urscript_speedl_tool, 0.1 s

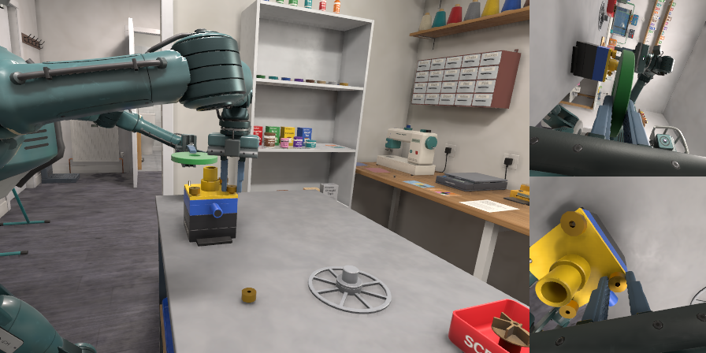R -65 196 733, -1 100 -1, 100 1 0, 24. L -222 182 1037, 34 -1 -94, 1 -100 1, 16. Base. Camera 323, 1 22 97, 100 -6 0

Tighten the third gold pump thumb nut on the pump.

speedl(in_tool([0.004, 0.002, 0.000, -0.02, 0.02, 2.14]), a=5) # right
rq_move(255) # right
speedl(in_tool([0.000, 0.000, 0.000, 0.00, 0.00, 0.00]), a=5) # left
rq_move(223) # left
set_base([0.000, 0.000, 0.00])
